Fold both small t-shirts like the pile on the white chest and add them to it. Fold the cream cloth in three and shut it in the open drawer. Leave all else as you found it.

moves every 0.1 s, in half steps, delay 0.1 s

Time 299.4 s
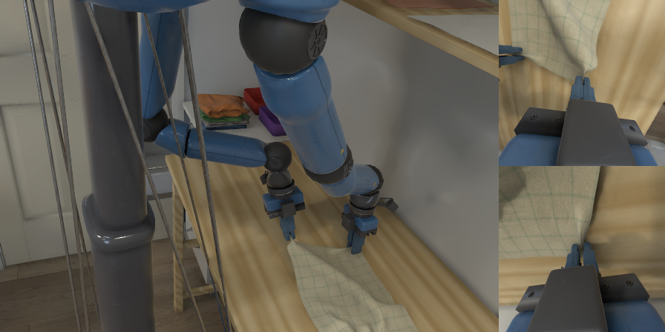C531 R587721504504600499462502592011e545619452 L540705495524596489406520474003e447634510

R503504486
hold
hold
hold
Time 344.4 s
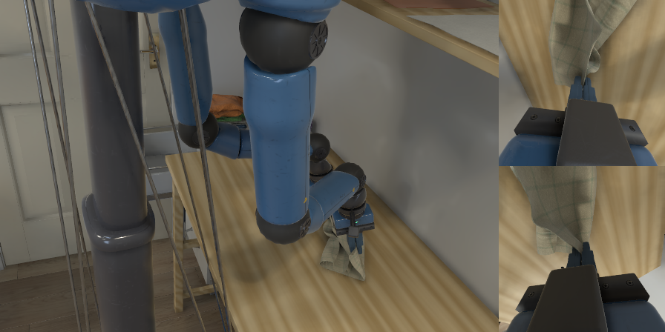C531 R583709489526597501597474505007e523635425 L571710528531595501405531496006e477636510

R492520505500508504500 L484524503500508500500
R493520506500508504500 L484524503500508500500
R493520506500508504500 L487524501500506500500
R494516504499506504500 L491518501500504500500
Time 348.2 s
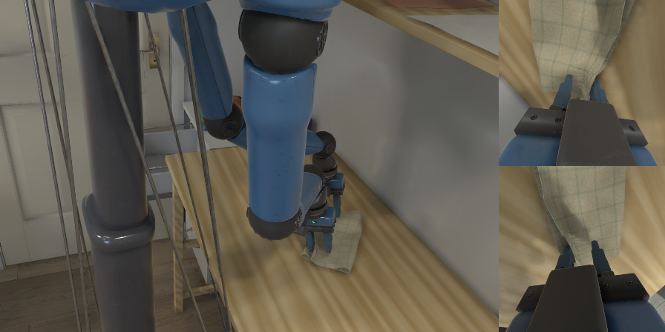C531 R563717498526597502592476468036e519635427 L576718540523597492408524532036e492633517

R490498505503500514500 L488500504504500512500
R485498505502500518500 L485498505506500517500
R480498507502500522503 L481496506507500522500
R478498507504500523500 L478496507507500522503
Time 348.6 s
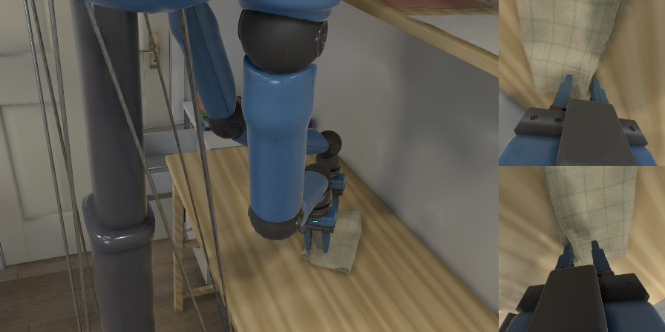C531 R560716499515599504594487467036e520635427 L573718541512599496406512533036e495632517

R478498507504500523500 L476496508507500522500
R474496507500500522500 L475494510507500520500
R473492509500500517504 L473492509505500515507
R477486509498500510500 L478486507503500508500
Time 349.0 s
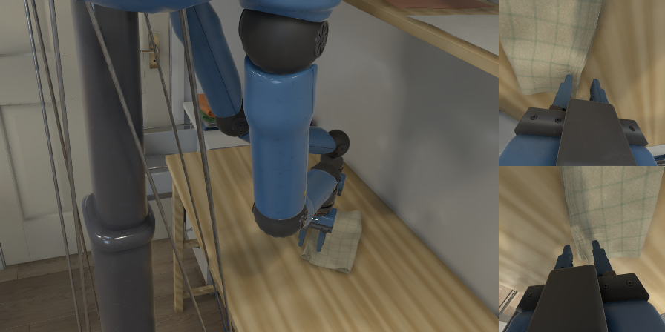C531 R555716501497600506594505467039e522634429 L568717543495600502406495533039e499631518

R485482505495500502505 L483480504501500503505
R493478502494500498500 L493476502499500497500
R501476498493500495503 L500474500497500492503
R510478495493500491500 L508476497495500490500
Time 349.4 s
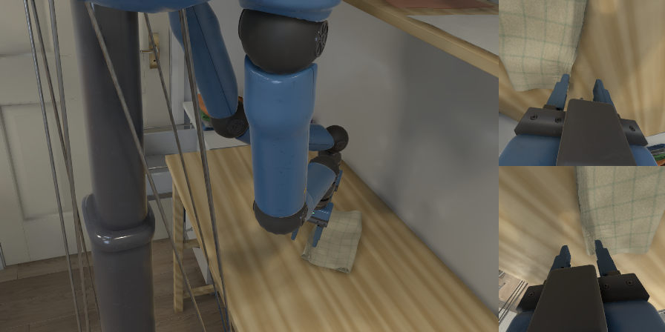C531 R551712502494600504594507467048e522634430 L564713544493600502406493533048e496632517

R517480496494500487503 L515478495495500485503
R523480491493500485500 L519478494495500485500
R524480492495500485500 L520480493495500485500
R517486494496500488500 L517484494496500488500
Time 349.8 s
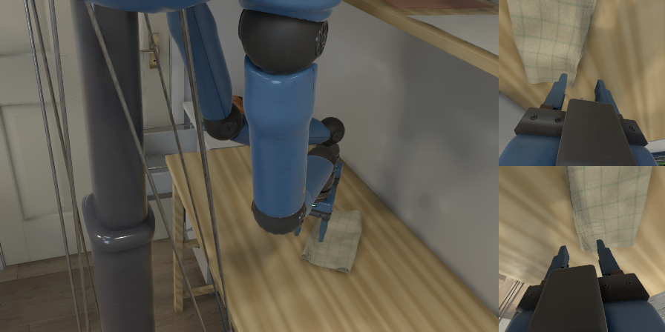C531 R555707501503600499594497467054e521634430 L567707543503600499406503533054e492633516

R512490496497500490500 L510488495497500492500
hold
R501498498500500500503
R500500500500500500500
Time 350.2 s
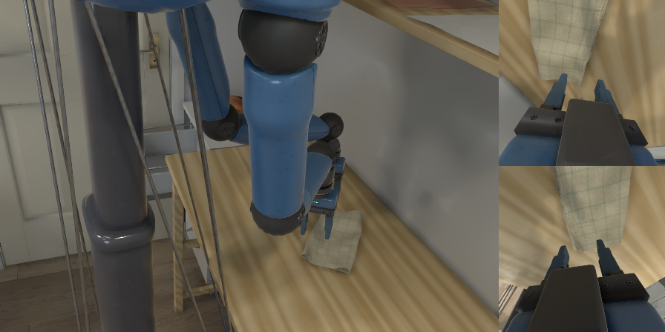C531 R558705500510599497594490467054e521634429 L570705542509599496406510533054e490634516

hold
hold
hold
hold
R500514504501502503500 L506514496501502503504
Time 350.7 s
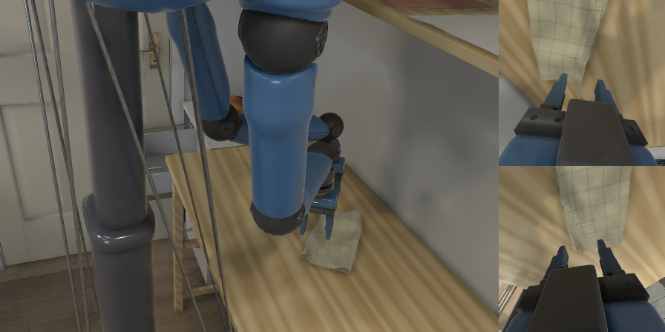C531 R558705500510599497594490467057e521634429 L570705542509599496406510533054e490634516

R502530511502506507505 L511530489502506505508
R503546514503506510500 L514546486503508508500
R505556515503506508500 L515556489503506508500
R503548510502504505500 L511548493502504505500
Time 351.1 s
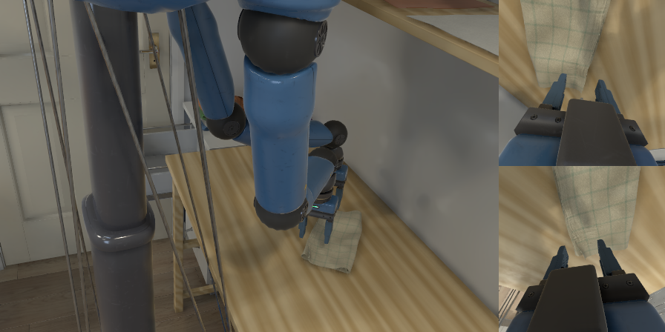C531 R558711502505600498593494464058e523633433 L571711540505600498407506537062e495632517

R500534504 L503534499
R497522501 L498520499
R498512499 L498512499
R498510499 L498510499
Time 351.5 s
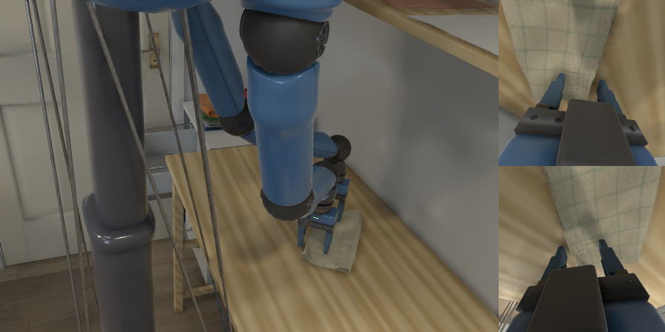C531 R559720504503600498593497462062e525631437 L573720539503600498408503538062e501630518

R500510500500500500493 L500510500500500500493
R503508499 L504508500
R506506496500500500485 L507504498500500500485
R508506495 L506504496
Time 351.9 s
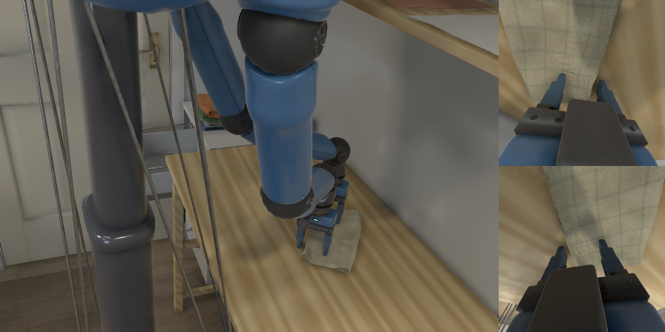C531 R558721503503600498593496462063e526631438 L573721539503600499408504538055e502630518

R508506495500500500485 L508504497500500500490
R508506495498500499500 L508504497498500499490
R508506495498500499490 L506504496498500499490
R508506495499500497490 L510504497
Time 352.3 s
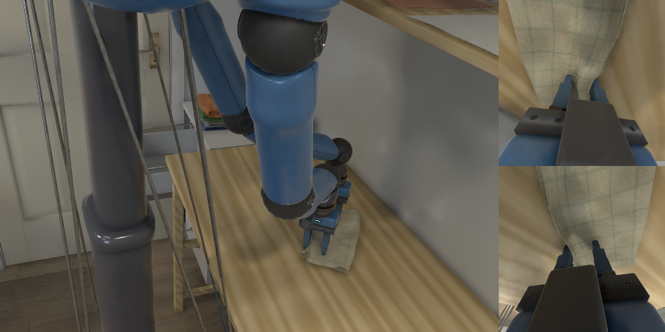C531 R560721503504600498592495462039e526631438 L575721538504600498408505538037e503629518

R508506495501500498490 L508504497498500499494
R509506493498500499500 L508504497499500497500
R508506495498500499495 L508504497499500497492
R508506495499500497500 L508504497499500497500
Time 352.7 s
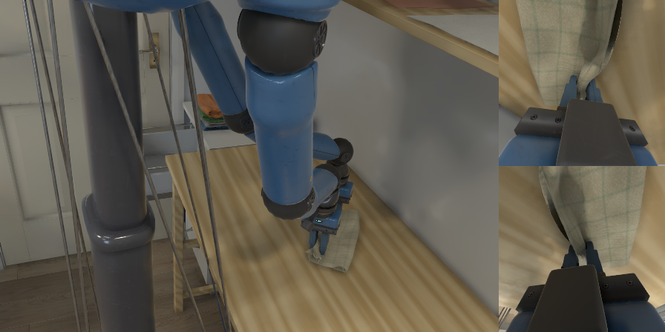C531 R562721502506600497592493462019e526631438 L577721538506600497408507538021e504629518

R508506495498500495497 L506504496498500495497
R507506494498500495500 L506504496
R507506494497500497493 L505504498497500497494
R507506494498500495493 L505504498498500495494
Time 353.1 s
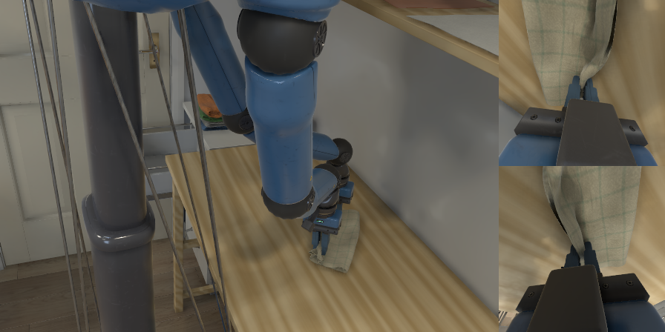C531 R563721502510599496592490462013e526631438 L578721537509599496408510538011e504629518

R507506494497500492494 L505504498498500493500
R506506496498500495495 L505504498498500495500
R506506496498500499495
hold
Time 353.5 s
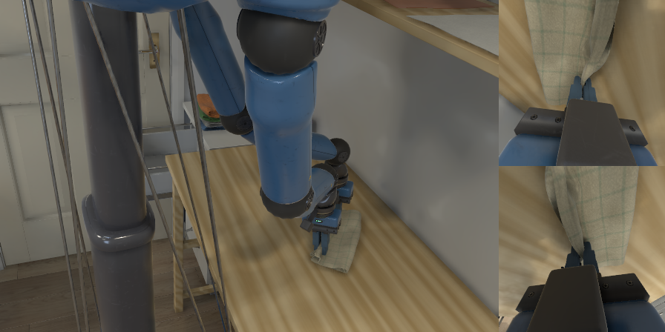C531 R564721501513599495592486463010e526631438 L579721537514599495409515538006e502630518

hold
hold
hold
hold
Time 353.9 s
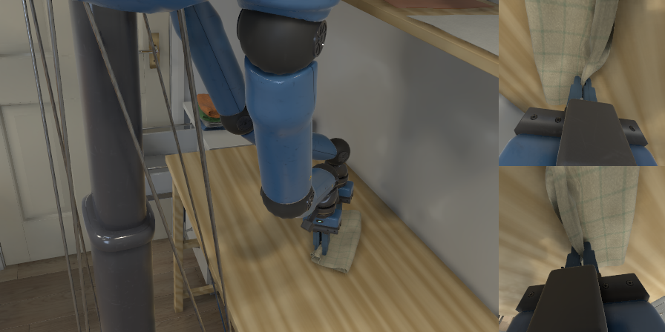C531 R564721501513599495592486463011e526631438 L579721537514599494409515538006e502630518

hold
R507500494499500497500 L503498499500498500500
R511494493499498497500 L508490497
R513484494 L511480493498498499500
R513474494498498499500 L511474493499498497500
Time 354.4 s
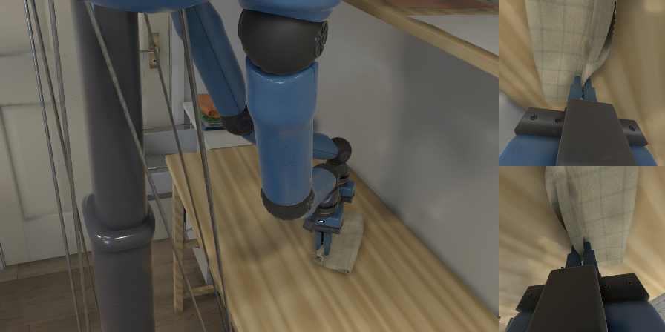C531 R566720501514599494592485464010e526631437 L580720536514599494408515537006e502630518

R515468495499498497500 L510470495501496498500
R515468493499498497500 L510468495499496497500
R515468493499496497500 L510466495499496497500
R517468494499496497500 L510468495499496497500
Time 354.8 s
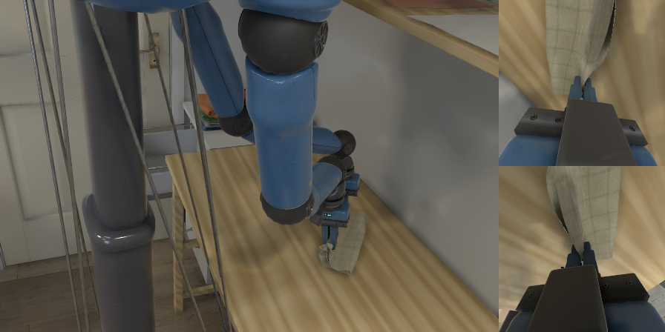C531 R569713499515599494592484465010e525632435 L583713535516599494408517534006e501630517

R517468494499494497500 L510468495499496497500
R515468493500494496500 L508468497499494497500
R515466495500494496500 L506468496499492497500
R515468495497492497500 L506468496499492497500
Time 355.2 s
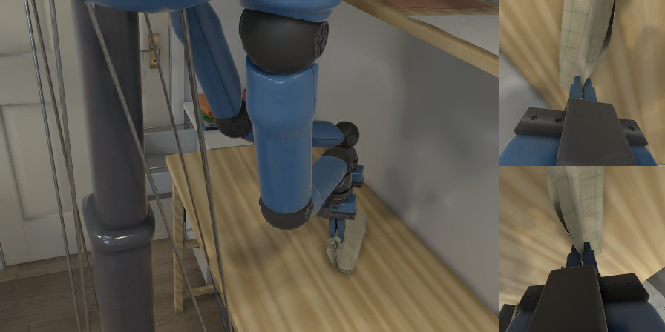C531 R573706498518598494593481469010e525633432 L585706534518598494407519530006e499631516

R513470494497492497500 L505470498500492496500
R513474494500492496500 L503472499500494496500
R510480495500494496500 L503478499499494497500
R507486498499496497500 L501486498
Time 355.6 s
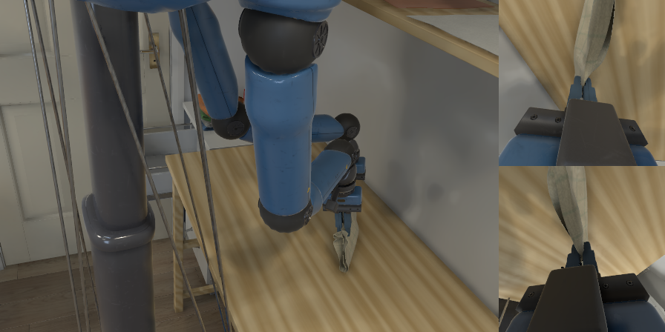C531 R576700496521598494594478476010e524633431 L586699533521598495406522525006e497632515

R504492500 L501494498498498499500
hold
hold
hold
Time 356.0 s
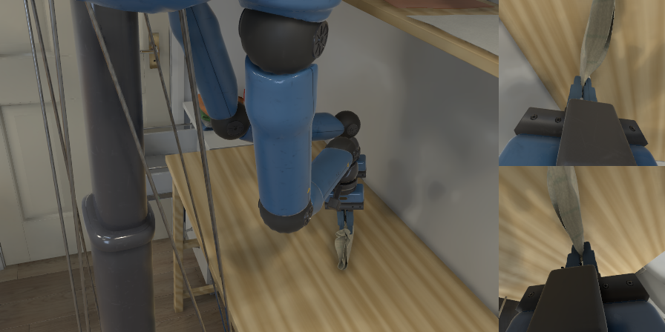C531 R577698496522597494595477477010e524633431 L586698533522597494405522523006e496632515

hold
hold
hold
hold
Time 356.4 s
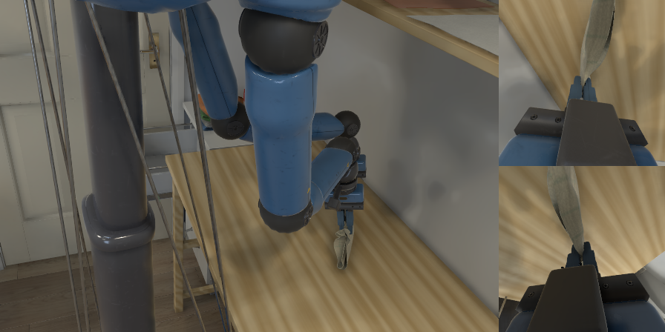C531 R577698496522597494595477477010e524633431 L586698533522597494405522523006e496632515

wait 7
R501490496501496498500 L496490499501496498500
R502480494501494498500 L493480495501494498500
R504472491499492497500 L490472492500490496500
R505464487498488495500 L488464491500488496500
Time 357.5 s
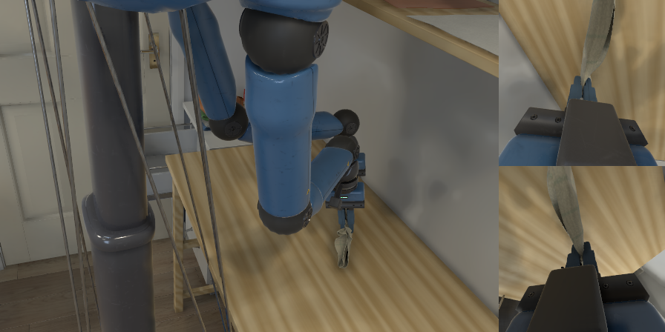C531 R577696496523597495595477479010e524634429 L585696533523597495405523521006e495633515

R506460485498484493500 L486460491500486496500
R508458486500484494500 L487456489498484493500
R508458486500484494500 L485458488498482493500
R508458486498482493500 L483458487500480496500
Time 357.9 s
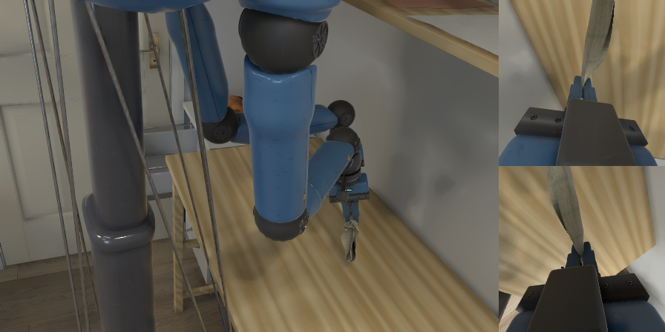C531 R578688493527596497596473490010e522635426 L582687531528596497405528511006e489634513

R508458486498480495500 L484460485500480496500
R509460486500480496500 L484462485500482496500
R509466486500484494500 L486466486500484496500
R507472488500486496500 L486472486500484496500
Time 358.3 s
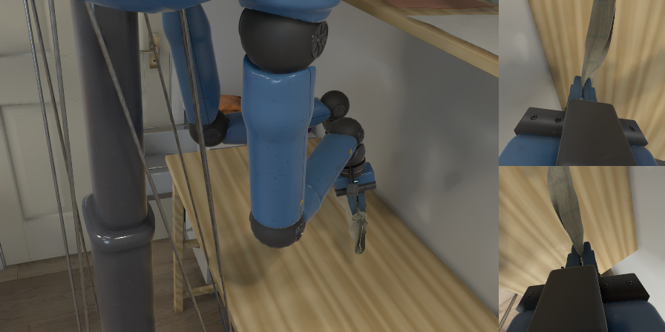C531 R580678490531595501595469504010e520635422 L579678528532595501405532496006e483635511

R505480491501488498500 L489478489501488496500
R504486495501492498500 L492486493501492498500
R503492497501496498500 L497494497
hold
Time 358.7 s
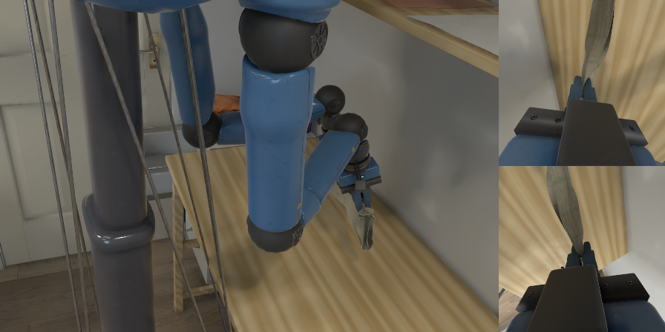C531 R581674488534594504593466513010e519636420 L576673525534594505407534487006e480636510

hold
hold
hold
B500501500
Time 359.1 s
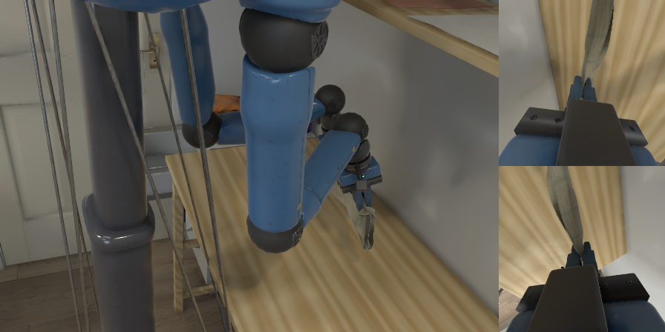C531 R582673487534594505593466513010e519636419 L576673525534594505407534487006e480636510

B499504501
B498508501
B497512502
B497516503
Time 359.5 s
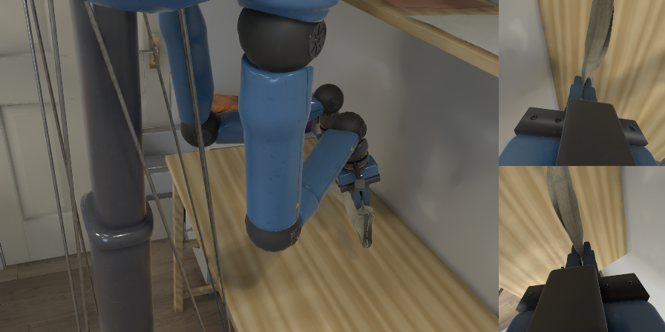C531 R580673489534594505593466513010e518636421 L575673527534594505407534487006e478636511

B496520503
B495523503
B494525504
B494528505
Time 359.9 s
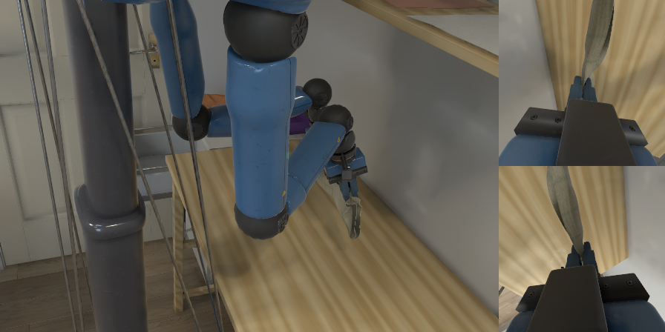C531 R574673498534594505593466514010e513636428 L568673536534594505407534486006e473636518

B493531505
B493534505
B492537506
B491540507
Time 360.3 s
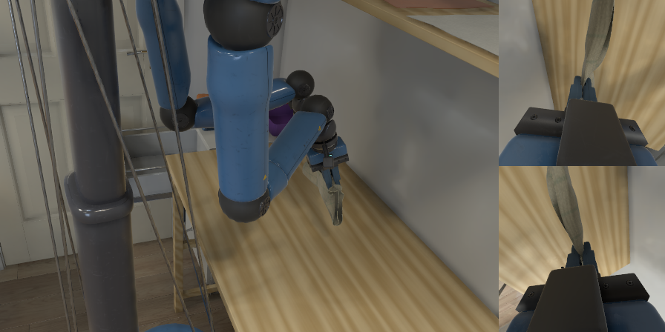C531 R565673512534594506593466516010e505636440 L558673549534594506407534485006e463636529

B491543507
B491544507
B490546507
B489548508
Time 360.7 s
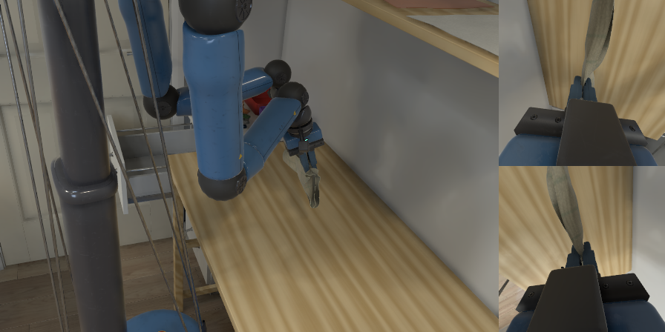C531 R552673530533594507592466518010e494636457 L544673568534594506408534482006e450636545

B489550508
B488551508
B488552508
B488553509
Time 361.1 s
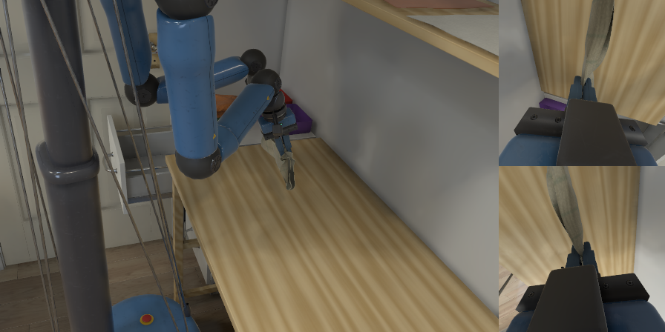C531 R536673550533594507592466520010e480636476 L527673588533594507408534480006e434636563

B489554509
B488554509
R500500500 L500500500500498500500 B488554509
B488554509
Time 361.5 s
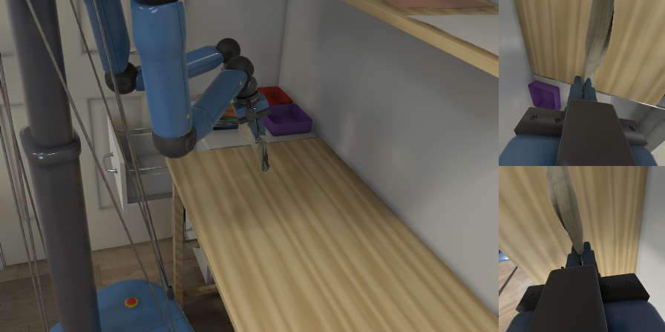C531 R518673572533594508591466523010e465636496 L509673609533594508409534477006e417636581

B488554509
B488554508
B489553508
B489551508
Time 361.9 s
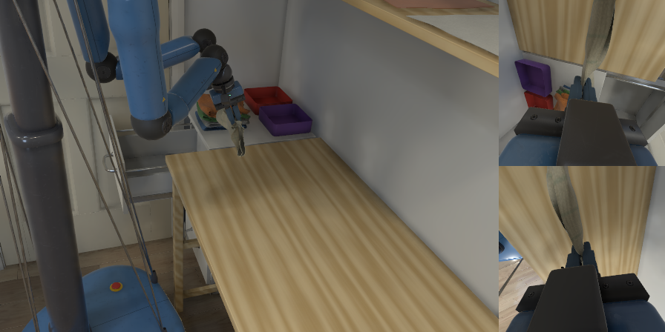C531 R500673593533594509591466525009e448636515 L489673630533594509410534474006e398636600

B489550509
B489549508
B490547508
B490545507
